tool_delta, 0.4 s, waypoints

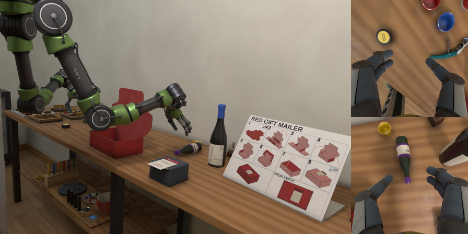R 50 315 1326, 40 84 35, 68 -2 -73, 71, tips 0 -45 146, 12 43 146, -12 45 147. L -622 331 1745, 2 97 23, 100 -2 0, 69, tips 0 44 146, 12 -42 147, -12 -43 147. Base. Camera 463, 1 19 98, 100 -7 0

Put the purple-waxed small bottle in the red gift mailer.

R557482555506495494501t500499500i500501500m500500500 L540412516507497475501t500501500i500499500m500499500 B500500500
